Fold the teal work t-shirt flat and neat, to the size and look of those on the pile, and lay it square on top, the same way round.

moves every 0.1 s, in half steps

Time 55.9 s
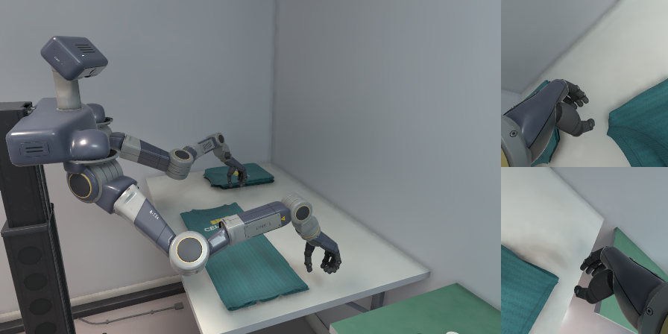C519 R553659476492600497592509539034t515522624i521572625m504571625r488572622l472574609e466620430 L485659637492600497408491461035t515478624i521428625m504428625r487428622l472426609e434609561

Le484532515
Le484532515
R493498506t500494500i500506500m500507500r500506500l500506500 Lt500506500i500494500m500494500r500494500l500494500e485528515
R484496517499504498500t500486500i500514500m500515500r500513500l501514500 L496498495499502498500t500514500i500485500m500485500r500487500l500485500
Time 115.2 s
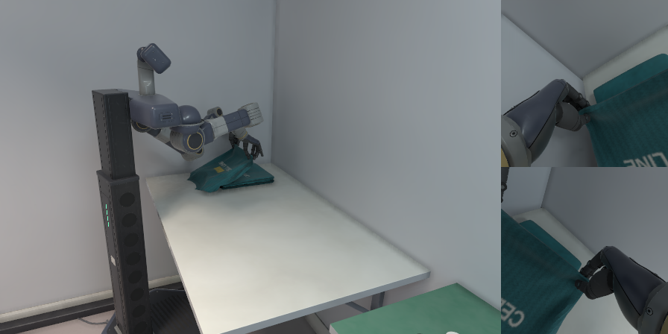C519 R503645702505600503585494552002t519533624i521551626m505550625r488547622l472588610e500573613 L479645753505600503415505448003t509466624i522450625m501447627r487453622l472451609e428631678

Re498514501 Le506510507
R499500498e498512501 Le504508507
Re498512501 Le504508505
hold
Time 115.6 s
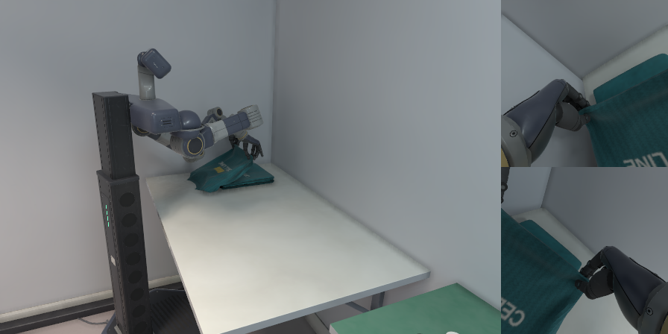C519 R503645702505600503585494552002t519533624i521551626m505550625r488547622l472588610e500575613 L479645753505600503415505448003t509466624i522450625m501447627r487453622l472451609e429633679

Re500508500 Le503504503
hold
hold
hold
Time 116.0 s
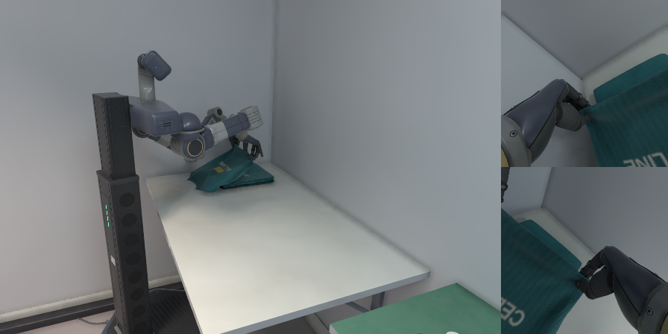C519 R502645702505600503585494552002t519533624i521551626m505550625r488547622l472588610e500575612 L479645753505600503415505448003t509466624i522450625m501447627r487453622l472451609e429634679

hold
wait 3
R504504499 L504504499
R509508502 L509508502
R514510504 L513512502
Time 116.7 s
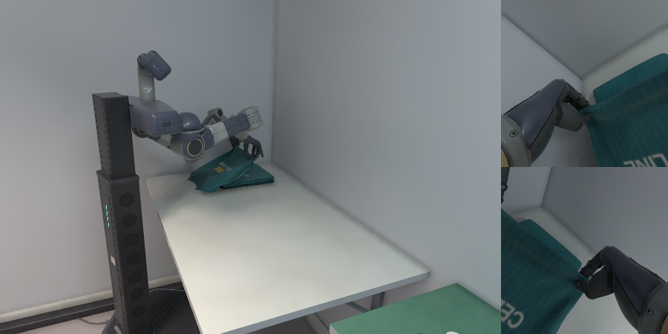C519 R504646702505600503585494552002t519533624i521551626m505550625r488547622l472588610e500576613 L480646753505600503415505448003t509466624i522450625m501447627r487453622l472451609e429634679

R516512504501500502500 L514512504
R516516504 L516514506
R518516505 L518514505501498502500
R521516507500500500500 L521514507
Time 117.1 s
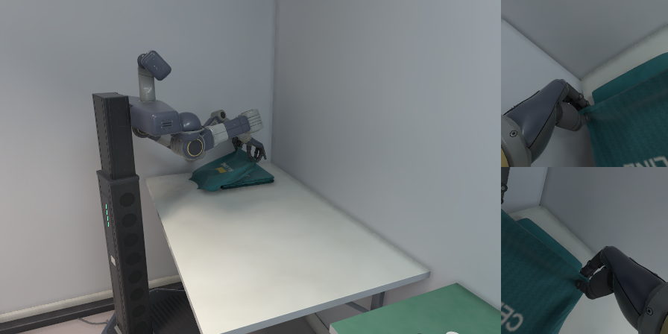C519 R507649704504600503585495552002t519533624i521551626m505550625r488547622l472588610e501579613 L484649755504600503415504448003t509466624i522450625m501447627r487453622l472451609e429633680

R521516507 L521516507500500500500
R521516508 L521518507
R521518508500500500500 L523518508500500500500
R523520508 L523518508
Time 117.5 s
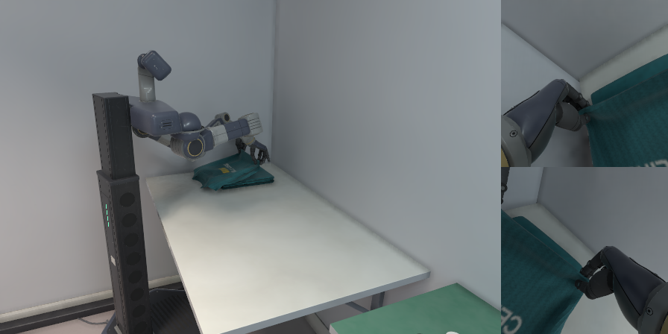C519 R512653706504600502585496552002t519533624i521551626m505550625r488547622l472588610e500583614 L489654757503600502415504448003t509466624i522450625m501447627r487453622l472451609e429631682

R525518507 L523518508
R525518507501498502500 L523518508500498500500
R523518508e493516512 L523518508
R523518508 L523516508
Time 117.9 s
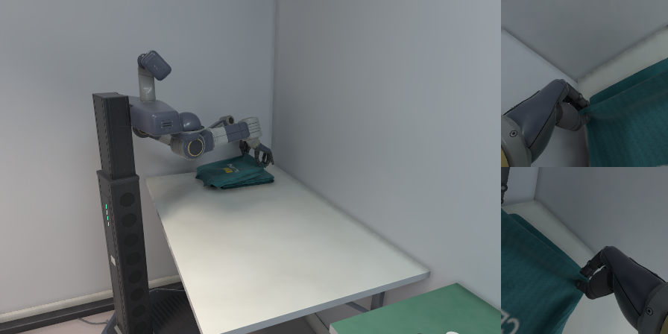C519 R518658708502600502585497552002t519533624i521551626m505550625r488547622l472588610e500587616 L495658759503600502415503447003t509466624i522450625m501447627r487453622l472451609e430628684

R523516508500500500500 L523516508500500500500
R523516506 L523516506
R521516507 L521514507
R519514507 L521514507500498500500
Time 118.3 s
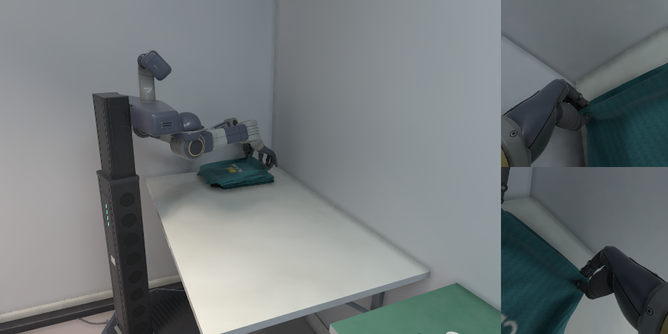C519 R523662710502600502585497552002t519533624i521551626m505550625r488547622l472588610e498591618 L500662761502600501415503447003t509466624i522450625m501447627r487453622l472451609e430624687

R519514507500498500500 L519512507
R518512505 L516512506
R516512504500500500500 L516512504500500500500
R514510504 L514508504
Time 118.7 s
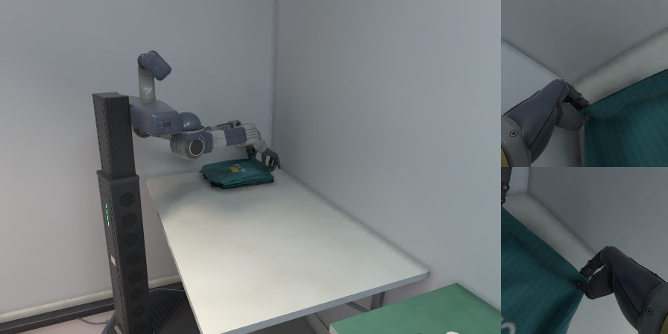C519 R527665712502600501585498553002t519533624i521551626m505550625r488547622l472588610e496595620 L504665763502600501415502447003t509466624i522450625m501447627r487453622l472451609e430618692

R511508501500500500500 L509506504
R506504498
L499498496
hold
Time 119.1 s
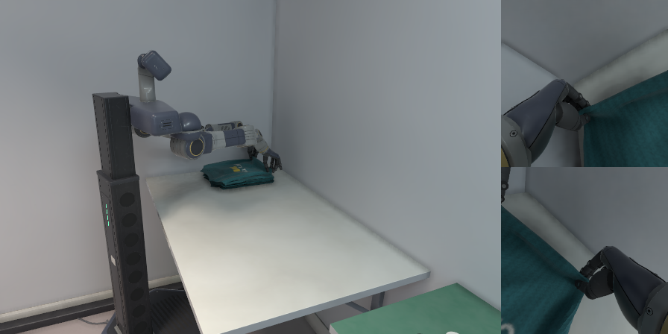C519 R529666713501600501585498553002t519533624i521551626m505550625r488547622l472588610e495597621 L506666764502600501415502447003t509466624i522450625m501447627r487453622l472451609e430615694

hold
hold
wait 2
L496500495
hold
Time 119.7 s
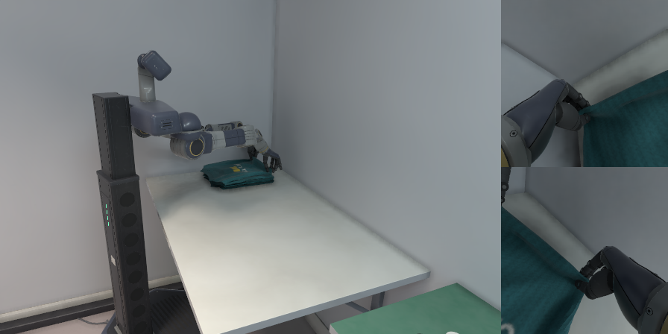C519 R529666713502600501585498553002t519533624i521551626m505550625r488547622l472588610e495597621 L506667764502600501415502447003t509466624i522450625m501447627r487453622l472451609e430615694

L496498495
hold
L497498497501500502500
Rt500530487i498482492m499494497r499502500 Lt509467486i497516492m504511494r500498500l500498500
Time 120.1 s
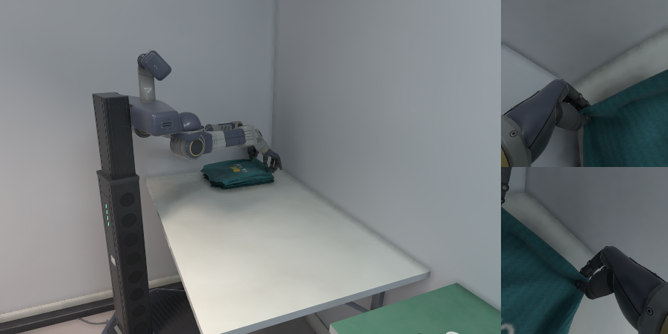C519 R529666713502600501585498553003t519533624i521551626m505550625r488547622l472588610e495597621 L506667764501600501415501447003t509466624i522450625m501447627r487452622l472451609e430615694

R501498498t498515494i500498498m499505499r499509501l500494501 L499496498502500499500t507484495i499501498m503501497r500489501l499491501
R504496499501498498500t496496500i500513500m499517501r498519501l501487501 L501496496501500498500t506505500i500486501m501489500r499480500l499481501
R504496499t496488501i499518500m500513500r500521500l502485499 L503496497503500497500t505513501i499485500m500486499r500480500l500480500
R504496499503500497500t496485501i499517499m500515500r500511500l501493498 L503496497503500497500t504515500i498481499m501487498r501487499l501489499
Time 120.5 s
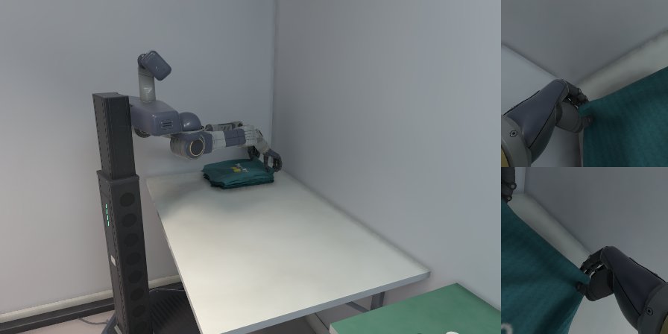C519 R530666713503600501584497553019t516530624i521563626m504564625r486564622l473574611e495597621 L507666765502600502415503447018t514470624i522439626m503437626r486434622l471434610e430615694

R504496501503500497500m500508500r501504499l500498499 L501496498503500495500i499488499m501491499l502493499
R504496501503500495500t500497500i500503499r501504499l499502499 L502494499t500503500i500495500m500496500l501496499
R504496501503500495500t500501500i500499500 L504494499503500495500t500499500r500499500
R506496500505500494500r500503500 L506494500505500494500
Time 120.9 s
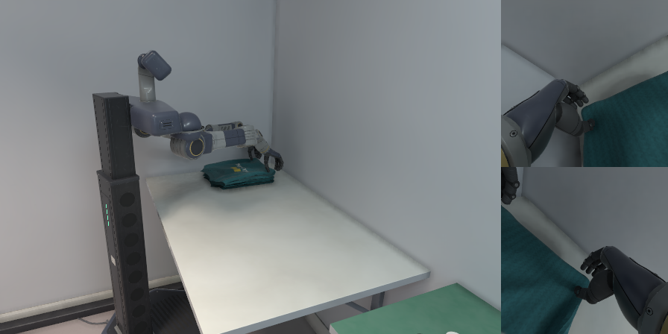C519 R532666714506600504584493553035t515522624i521572625m504572625r488571621l472574609e495597621 L509666765506600504415507447035t515478624i521428625m504428626r488428621l473426609e430615693

R508494500505500494500 L508496498505500494500t500499500
R511494501504500493500 L509490502504500493500
R511492501504500493500 L508492500504500493500
R509490502506500492500 L509490502506498492500
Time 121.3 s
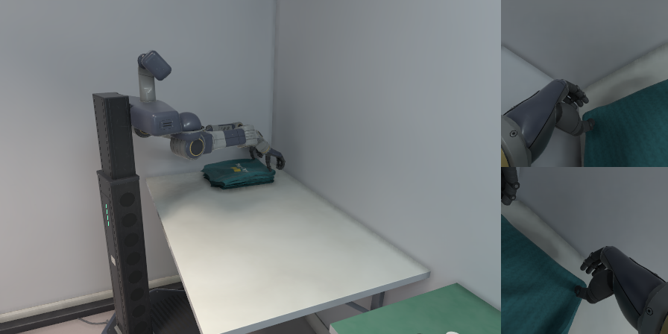C519 R535664715511599507584486553034t515522624i521571625m504572625r487572621l472574609e495597621 L511665766511599508416513447035t515478624i521428625m504428626r488428621l473426609e430616693

R511488503505500490500 L511490501505500490500
R513486502505500490500 L511484501505500490500
R513482502508500491500 L511480503507500490500
R513476501508500491500e501488504 L510476499505500490500
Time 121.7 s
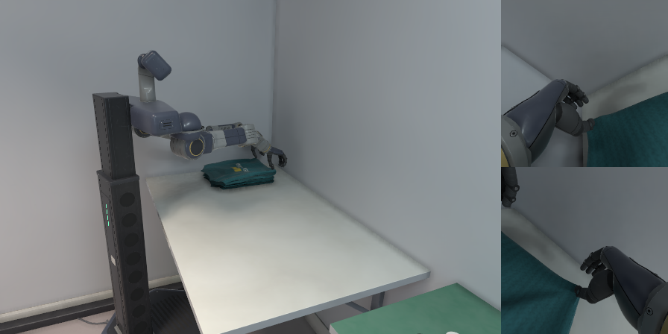C519 R538662717518598512583479552035t515522624i521571625m504572625r487572621l472574609e496596621 L514662768518598512417521448035t515478624i521428625m504428626r488428621l473426609e430616692

R508470500505500490500 L506470498506500492500
R499464496504500493500 L497464497505500494500
R490458493 L487458491503500495500
R478456488 L475456484500500500500
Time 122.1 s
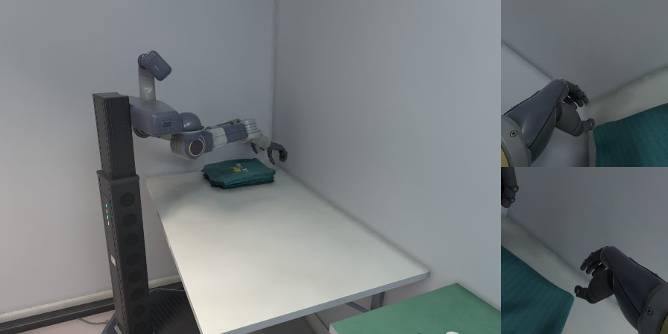C519 R538654717522596515582473551034t515522624i521571625m504572625r487572621l472574609e497590619 L515654768523596515419527449035t515478624i521428625m504428626r488428621l473426609e432620689

R461458482497500503500 L461460480497500505500
R445466476494500508500 L447464476494500508500
R431474470491500513500e506466486 L433474471491500513500e503518480
R428482469490500515500e503468489 L428482469490500515500
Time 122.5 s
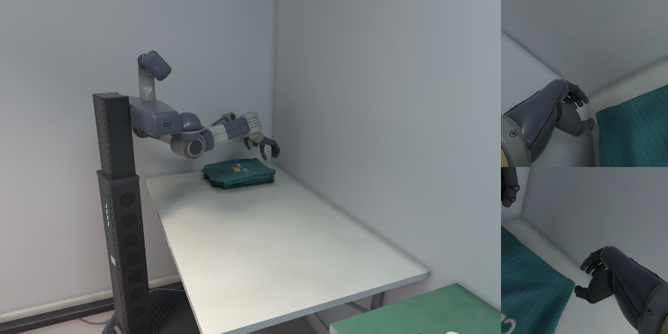C519 R525646711516598510583481552034t515522624i521571625m504572625r487572621l472574609e500582615 L502647762516598510417519447035t515478624i521428625m504428626r488428621l473426609e432626683

R433486469492500515500e502476493 L431486470492500515500
R445490474493500512500 L445490474493500512500
R461494482496500507500 L460494483494500508500
R476496488497500505500 L476496490
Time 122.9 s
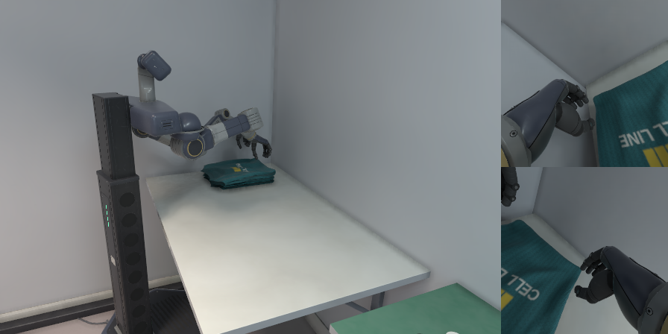C519 R514645706509599506584489553034t515522624i521571625m504572625r487572621l472574609e500577613 L491645757509599506416511447035t515478624i521428625m504428626r488428621l473426609e431629680

L490498495
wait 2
L498498499
L498498499
hold
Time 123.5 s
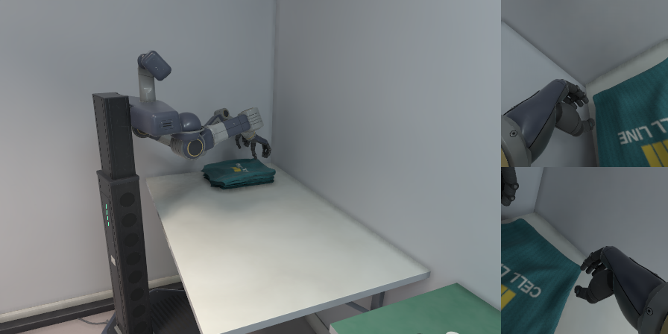C519 R514645706508600505584490553034t515522624i521571625m504572625r487572621l472574609e500577613 L490645757509599506416510447035t515478624i521428625m504428626r488428621l473426609e431630680

L500498500
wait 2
L498498499
hold
R495498497 L497498497
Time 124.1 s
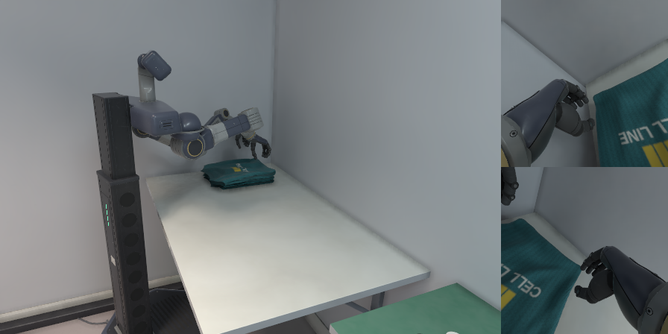C519 R513645706508600505584490553034t515522624i521571625m504572625r487572621l472574609e500577613 L490645757509599506416510447035t515478624i521428625m504428626r488428621l473426609e431630681

R487496491 L488496493
R477494486501500498500 L478494488
R471494479 L468494482
R466494475e500484494 L463492480
